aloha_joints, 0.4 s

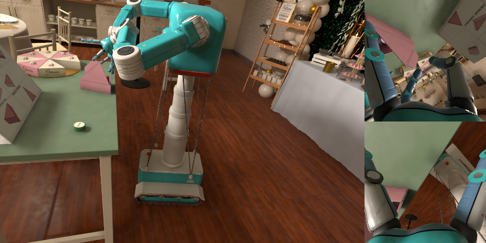R joints 84 36 -96 99 -95 57 86, 424 -77 856, 2 14 -99, -99 10 0, 126, tips 0 -104 100, 104 0 100, 0 102 102, -104 0 100. L joints 54 50 -55 133 -149 91 163, 463 161 1000, 70 -11 -70, 16 99 0, 24, tips 0 19 123, 96 0 108, 0 -19 123, -92 0 112. Torso joints 472. Base. Camera 178 1215 1346, -14 -84 -52, -99 7 15
[0.944, 0.873, -0.953, 2.328, -2.594, 1.582, 2.844, 0.19, 0.000, 0.019, 0.123, 0.096, 0.000, 0.108, 0.000, -0.019, 0.123, -0.092, 0.000, 0.112, 1.461, 0.632, -1.680, 1.723, -1.653, 1.003, 1.495, 1.00, 0.000, -0.104, 0.100, 0.104, 0.000, 0.100, 0.000, 0.102, 0.102, -0.104, 0.000, 0.100, 0.472, 0.000, 0.000, 0.000]

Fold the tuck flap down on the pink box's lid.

[1.002, 0.741, -1.011, 2.296, -2.632, 1.683, 2.888, 0.19, 0.000, 0.019, 0.123, 0.096, 0.000, 0.109, 0.000, -0.019, 0.123, -0.094, 0.000, 0.111, 1.462, 0.633, -1.678, 1.724, -1.650, 1.005, 1.493, 1.00, 0.000, -0.105, 0.099, 0.105, 0.000, 0.099, 0.000, 0.105, 0.099, -0.105, 0.000, 0.099, 0.471, 0.000, 0.000, 0.000]
